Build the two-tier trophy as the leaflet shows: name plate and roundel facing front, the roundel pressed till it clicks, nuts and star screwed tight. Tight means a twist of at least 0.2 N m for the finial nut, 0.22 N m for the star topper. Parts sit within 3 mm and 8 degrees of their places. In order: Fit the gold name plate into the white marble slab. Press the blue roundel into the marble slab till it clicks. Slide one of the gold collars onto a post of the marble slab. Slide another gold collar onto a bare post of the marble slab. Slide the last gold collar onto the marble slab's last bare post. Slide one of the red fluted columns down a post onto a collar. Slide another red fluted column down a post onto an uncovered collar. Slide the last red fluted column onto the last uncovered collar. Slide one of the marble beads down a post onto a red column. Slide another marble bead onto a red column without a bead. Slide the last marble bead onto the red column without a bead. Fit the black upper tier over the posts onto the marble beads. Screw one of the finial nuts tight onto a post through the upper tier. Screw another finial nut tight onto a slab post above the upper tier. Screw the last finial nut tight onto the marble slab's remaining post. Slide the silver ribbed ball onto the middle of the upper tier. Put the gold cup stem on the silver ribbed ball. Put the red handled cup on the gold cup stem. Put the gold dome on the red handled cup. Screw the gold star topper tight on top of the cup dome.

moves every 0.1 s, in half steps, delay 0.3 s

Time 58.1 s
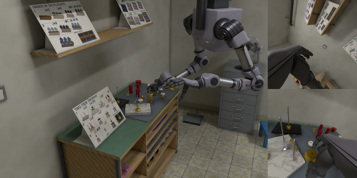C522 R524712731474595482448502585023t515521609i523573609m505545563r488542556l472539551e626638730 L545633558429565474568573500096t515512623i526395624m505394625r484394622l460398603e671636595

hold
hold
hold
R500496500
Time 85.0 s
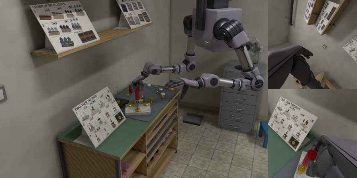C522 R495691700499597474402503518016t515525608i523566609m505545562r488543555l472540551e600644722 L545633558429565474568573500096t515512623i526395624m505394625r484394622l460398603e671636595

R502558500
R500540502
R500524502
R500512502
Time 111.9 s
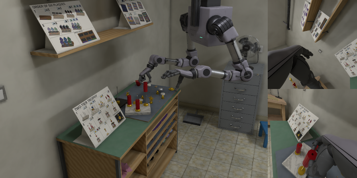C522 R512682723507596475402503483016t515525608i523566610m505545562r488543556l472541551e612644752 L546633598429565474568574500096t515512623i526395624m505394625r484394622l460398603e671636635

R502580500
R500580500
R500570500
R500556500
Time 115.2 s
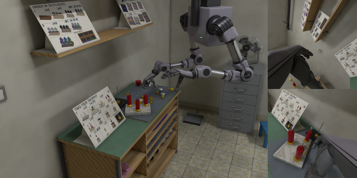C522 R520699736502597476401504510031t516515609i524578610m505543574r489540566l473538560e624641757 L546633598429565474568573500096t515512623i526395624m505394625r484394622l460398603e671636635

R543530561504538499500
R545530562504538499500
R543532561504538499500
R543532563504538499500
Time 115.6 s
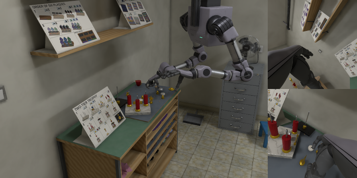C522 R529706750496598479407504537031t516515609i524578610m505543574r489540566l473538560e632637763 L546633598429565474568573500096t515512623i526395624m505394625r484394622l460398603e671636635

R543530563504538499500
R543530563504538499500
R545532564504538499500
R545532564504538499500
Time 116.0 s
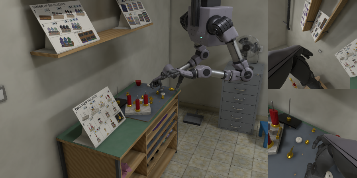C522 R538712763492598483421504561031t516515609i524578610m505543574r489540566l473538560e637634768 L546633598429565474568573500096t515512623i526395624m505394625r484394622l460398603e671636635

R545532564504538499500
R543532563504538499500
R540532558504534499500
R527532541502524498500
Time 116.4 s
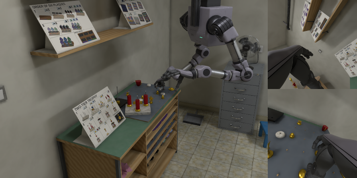C522 R547718777488599488440502580031t516515609i524578610m505543574r489540566l473538560e638631773 L546633598429565474568573500096t515512623i526395624m505394625r484394622l460398603e671636635

R514530520502512498500
R503518505500506500500
R502508500500502500500
hold
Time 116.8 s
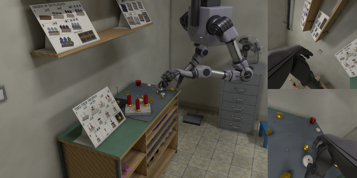C522 R555725789487599494460501592031t516515609i524578610m505543574r489540566l473538560e637631776 L546633598429565474568573500096t515512623i526395624m505394625r484394622l460398603e671636635

hold
R498514498
R500528498
R500536498
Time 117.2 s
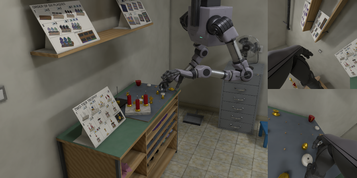C522 R555728789487599494462500592031t516515609i524578610m505543574r489540566l473538560e636632775 L546633598429565474568574500096t515512623i526395624m505394625r484394622l460398603e671636635

R502538500
R500530500
R500522500
R500510500
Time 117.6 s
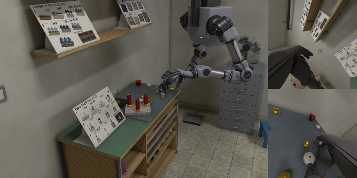C522 R555732789487599494462500592031t516515609i524578610m505543574r489540566l473538560e634633774 L546633598429565474568573500096t515512623i526395624m505394625r484394622l460398603e671636635

hold
hold
Rt500503500i500497500
Rt500505500i500495500
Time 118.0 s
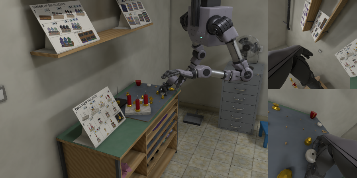C522 R555737789486599494462500592031t516515609i524578610m505543574r489540566l473538560e631635772 L546633598429565474568574500096t515512623i526395624m505394625r484394622l460398603e671636635

hold
Rt500504500i500495500
Rt500504500i500495500
Rt500501499i500499499
Rt500504499i500496498m500500498r500500498l500500498
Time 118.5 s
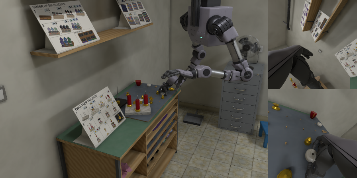C522 R555737789487599494462500592025t516519609i523573610m505543574r489540566l473538560e631635772 L546633598429565474568573500096t515512623i526395624m505394625r484394622l460398603e671636635

Rt500508497i499492496m500500497r500500497
R500494500t501510498i499491497m500500497l500500497
R500482500t501510498i499490497m500500497r500500497
R500470500m500500497r500500497l500500498
R500458500m500500497l500500498
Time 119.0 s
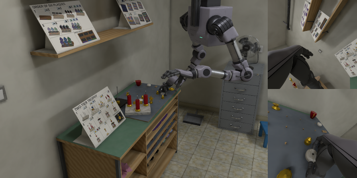C522 R555737789487599494462500592022t515521608i523571609m505543572r489540564l473538558e631635772 L546633598429565474568573500096t515512623i526395624m505394625r484394622l460398603e671636635

R498456500t502510497m500500497r500500497l500500498
R500466500
R500480500m500500497r500501497l500501498
hold
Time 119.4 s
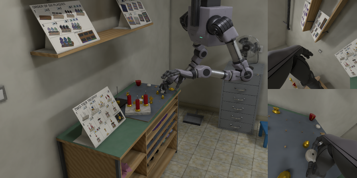C522 R555730789487599494462500592021t515521609i523571609m505544568r489540561l473538555e634633774 L546633598429565474568574500096t515512623i526395624m505394625r484394622l460398603e671636635

Ri499490496m500500497r500501498l500501498
hold
hold
R489492485500490500500m500501499r500501499l500501499
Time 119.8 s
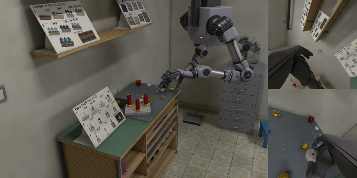C522 R555727789487599494462500592021t515521608i523571609m505544564r488541557l473539552e637631776 L546633598429565474568573500096t515512623i526395624m505394625r484394622l460398603e671636635

R478484470500480500500
R467476456500470500500
R463470446500464502500
R460468442500460502500
R460468442500460500500
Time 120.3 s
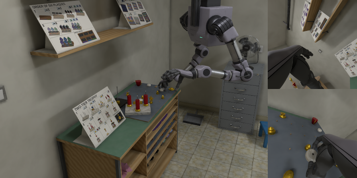C522 R553725785487599493454500589021t515521608i523571609m505544563r488542556l472540551e637631775 L546633598429565474568574500096t515512623i526395624m505394625r484394622l460398603e671636635

R460468444500462500500
R460470444498462502500
R462470444498462502500
R460468444500462502500
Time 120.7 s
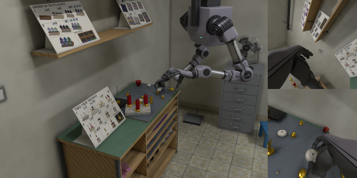C522 R545718773490599490431500572021t515521608i523571609m505545563r488542556l472540551e638632772 L546633598429565474568574500096t515512623i526395624m505394625r484394622l460398603e671636635

R460468444500462500500
R460468442498462500500
R460468444498462502500
R460468444500460502500
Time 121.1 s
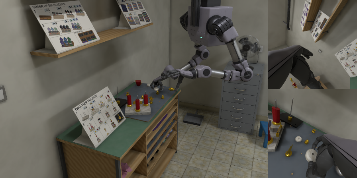C522 R537712761492599487414499551021t515521608i523571609m505545563r488542556l472540551e637634768 L546633598429565474568574500096t515512623i526395624m505394625r484394622l460398603e671636635

R460470444500460500500
R460470442500460500500
R458468441500460500500
R460468444500462500500
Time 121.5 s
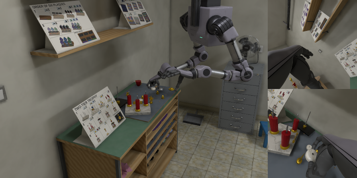C522 R528705748496599485403499522021t515521608i523571609m505545563r488542556l472540551e632638762 L546633598429565474568574500096t515512623i526395624m505394625r484394622l460398603e671636635

R460468444498462500500
R460468444498462502500
R460468444498460502500
R462470444500462500500
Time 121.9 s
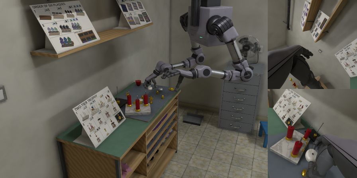C522 R520698736500599484400499495021t515521608i523571609m505545563r488542556l472540551e624641757 L546633598429565474568574500096t515512623i526395624m505394625r484394622l460398603e671636635

R471484458500472500500t503510497r500501500l500500499
R482498473500482500500
R492506488
hold
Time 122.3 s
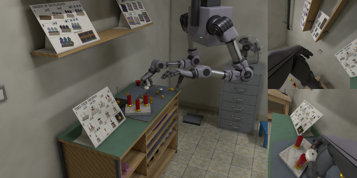C522 R513693725503599485404498472021t515521608i523571609m505545563r488542556l472540551e616644753 L546633598429565474568574500096t515512623i526395624m505394625r484394622l460398603e671636635

R500500500498500500500
hold
hold
R500510500502500500500
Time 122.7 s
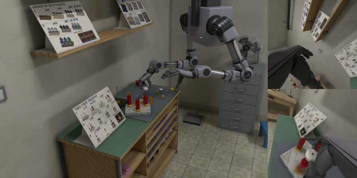C522 R511693723504599484406498467021t516521608i523571609m505545563r488543556l472540550e612644751 L546633598429565474568574500096t515512623i526395624m505394625r484394622l460398603e671636635

R500518500504500499500
R500522500
R498518500
R500510502
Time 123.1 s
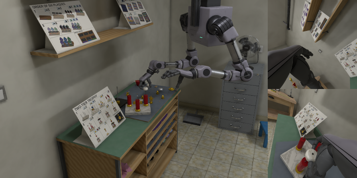C522 R511695723504599485406499466021t516521608i523571609m505545563r488543556l472540550e612644752 L546633598429565474568573500096t515512623i526395624m505394625r484394622l460398603e671636635

hold
R500500500
hold
hold
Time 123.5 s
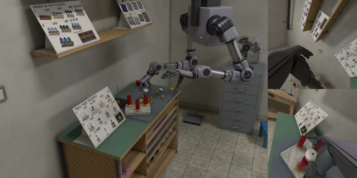C522 R511698723505599486406500466022t516521608i523571609m505545563r488543556l472540550e611644751 L546633598429565474568573500096t515512623i526395624m505394625r484394622l460398603e671636635

hold
R500512500
R500524500
R500532500
R500532502
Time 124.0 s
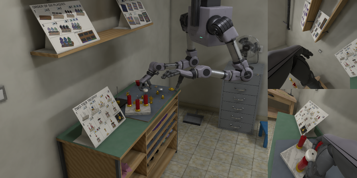C522 R511698723505599486406500466022t516521608i523571609m505545563r488543556l472540550e611644751 L546633598429565474568573500096t515512623i526395624m505394625r484394622l460398603e671636635

R500526502
R498518500
hold
hold
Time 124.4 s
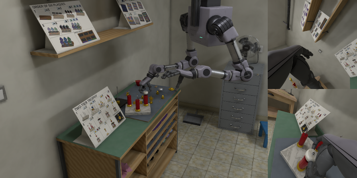C522 R511704723505599486406500466022t516521608i523571609m505545563r488543556l472540550e611645751 L546633598429565474568573500096t515512623i526395624m505394625r484394622l460398603e671636635

R500500500
hold
Rt501508499i499493498
Rt501503499i500497499
Rt500499500i500501500
hold
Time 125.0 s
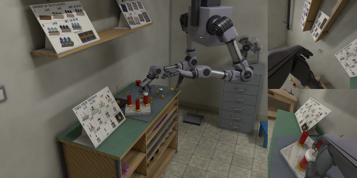C522 R511706723505599486406500466022t516521608i523571609m505545563r488543556l472540550e610645751 L546633598429565474568573500096t515512623i526395624m505394625r484394622l460398603e671636635

Rt500499500
Rt500499500i500501500
Rt500497500i500503500
Rt500496500i500504500
Rt500496500i500502500
Rt500499500i500501500m500499505r500498504l500499504
R500498500m500498507r500499505l501498505
R500486500m500498507r500499505l501498507
R500470500m500500506r500499505
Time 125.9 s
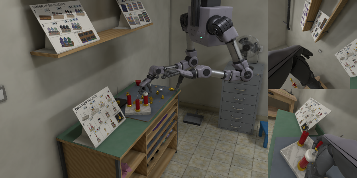C522 R511706723505599486406500466030t516516608i524576609m505545563r488543556l472540550e610645751 L546633598429565474568573500096t515512623i526395624m505394625r484394622l460398603e671636635

R500452500m500501504r500499504l500500503
R500444500m500501503r500499504l500500502
R500452500
R500464500
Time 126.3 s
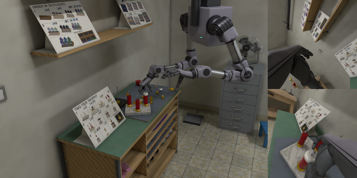C522 R511702723504599486406499467029t516516608i524576609m505543572r489541563l473538558e611645751 L546633598429565474568574500096t515512623i526395624m505394625r484394622l460398603e671636635

R500482500
hold
hold
hold
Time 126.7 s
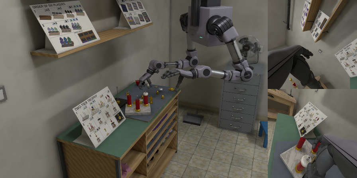C522 R511693723504599486406499467029t516516608i524576609m505543574r489541566l473538559e611644751 L546633598429565474568574500096t515512623i526395624m505394625r484394622l460398603e671636635

B499498499
B497490495
B493479488
B489466482
B486456477
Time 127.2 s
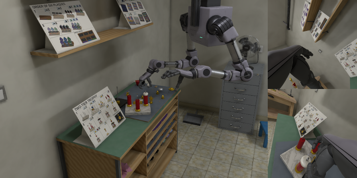C522 R511693724504599486406499467029t516516608i524576609m505543574r489541566l473538559e612644752 L545633598429565474568574500096t515512623i526395624m505394625r484394622l460398603e671636636

B483447473
B480440468
B478437466
B477434465
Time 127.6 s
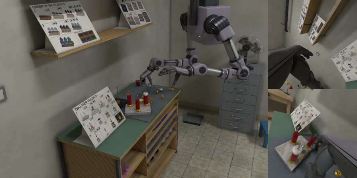C522 R513693745504599486404500472029t516516608i524576609m505543574r489541566l473538559e615644770 L540633618428565478568573496096t515512623i526395624m505394625r484394622l460398603e667636650

B478435466
B480439468
B481443470
B483450473
